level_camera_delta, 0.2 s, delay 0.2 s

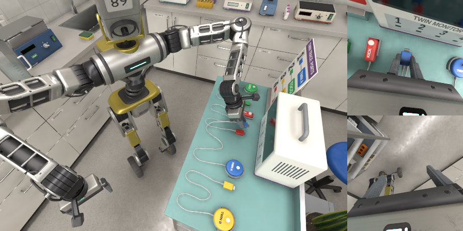R -292 649 141, 0 100 0, -80 0 -60, 110. L 303 672 471, 46 87 -19, -38 0 -92, 25. Base. Camera 731, -2 79 61, 100 2 0

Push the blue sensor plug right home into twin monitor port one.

R500500500500500500500 L538508522500500500490 B500500500
